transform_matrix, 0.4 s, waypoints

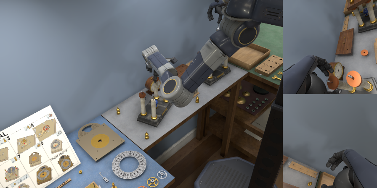R 416 -364 1133, 0 0 -100, 93 -36 0, 42, tips 14 18 124, 24 75 125, 6 75 125, -10 40 66, -22 39 59. L 501 120 996, 7 3 -100, -47 88 0, 42, tips 15 -18 124, 24 -76 126, 6 -75 125, -10 -40 64, -21 -39 59. Base. Camera -210 1108 1889, 49 -60 -63, -80 -59 -7
right matrix: 0.355 0.935 -0.001 0.416 0.935 -0.355 0.002 -0.364 0.001 -0.002 -1.000 1.133; gripper: 0.042; thumb: 0.014 0.018 0.124; index: 0.024 0.075 0.125; middle: 0.006 0.075 0.125; ring: -0.010 0.040 0.066; little: -0.022 0.039 0.059
left matrix: -0.881 -0.469 0.065 0.501 -0.468 0.883 0.031 0.120 -0.072 -0.003 -0.997 0.996; gripper: 0.042; thumb: 0.015 -0.018 0.124; index: 0.024 -0.076 0.126; middle: 0.006 -0.075 0.125; ring: -0.010 -0.040 0.064; little: -0.021 -0.039 0.059
base: 0.000 0.000 0.000

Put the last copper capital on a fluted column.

right matrix: 0.355 0.935 -0.001 0.416 0.935 -0.355 0.002 -0.364 0.002 -0.001 -1.000 1.133; thumb: 0.015 0.018 0.124; ring: -0.010 0.041 0.065
left matrix: -0.888 -0.458 0.042 0.489 -0.457 0.889 0.043 0.085 -0.057 0.019 -0.998 1.021; ring: -0.010 -0.040 0.066; little: -0.021 -0.039 0.060
